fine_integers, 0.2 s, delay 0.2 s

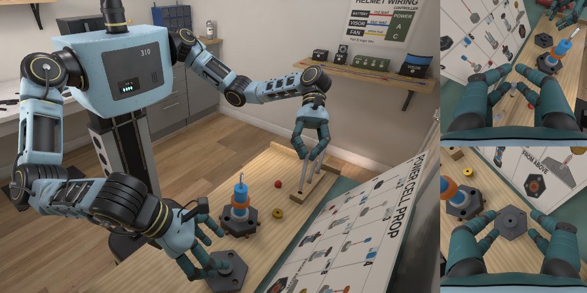R 614 -207 105, 45 48 -75, 73 -68 0, 52, tips 19 -34 131, 19 34 131, -19 34 131, -19 -34 131. L 650 128 181, 33 -72 -60, -91 -42 0, 4, tips 19 10 131, 19 -10 131, -19 -12 132, -19 12 132. Base. Camera 814 -416 553, -54 63 -56, 76 65 -1
61442,-20681,10504,-24840,-10786,-9328,5214,1858,-3431,13070,1857,3403,13107,-1857,3370,13119,-1857,-3419,13114,65019,12768,18109,20644,-13218,10277,365,1857,993,13110,1857,-991,13096,-1857,-1211,13203,-1857,1237,13231,0,0,0

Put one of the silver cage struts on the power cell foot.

61431,-20680,10509,-24855,-10769,-9339,5176,1858,-3440,13115,1857,3363,13146,-1857,3375,13136,-1857,-3384,13152,59772,7260,23560,19057,-14778,9479,375,1857,989,13112,1857,-1025,13109,-1857,-498,12900,-1857,534,12930,-10,9,1
